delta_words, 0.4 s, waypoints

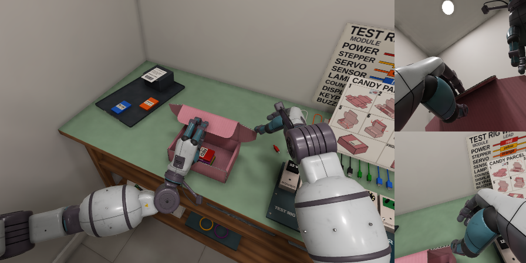R 228 530 542, -45 71 54, 76 0 65, 46, tips 22 25 153, 30 92 155, 6 91 154. L 23 574 559, 44 -1 90, 2 100 0, 27, tips 21 -34 153, 30 -81 155, 6 -82 155. Base. Camera 1558, 1 72 69, 100 -1 0

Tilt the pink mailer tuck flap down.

R away 1 tipaway 0 close 1t500500500i500500500m500500500 L left 36 up 9 away 10 tipnear 17 cw 3 tipright 2 open 21t500509500i499488500m500487499 B500500500
